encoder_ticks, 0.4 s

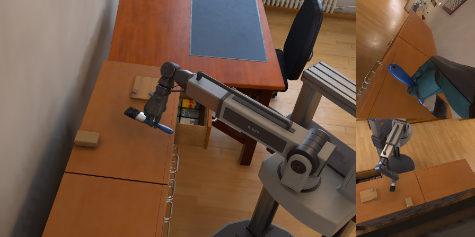R joints 77 93 135 38 -96 -102, 293 -549 72, 5 -7 -100, 89 46 1, 17, tips 15 27 124, 20 58 122, 4 60 122, -8 29 71, -17 31 62. Torso joints 694. Camera 1129 422 1360, -50 -51 -70, -76 64 9
2919,3102,135,2477,952,885,17,15,27,124,20,58,122,4,60,122,-8,29,71,-17,31,62,694

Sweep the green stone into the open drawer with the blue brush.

2947,3083,124,2588,1006,970,2,17,48,119,20,46,118,4,51,118,-8,29,70,-16,31,63,694
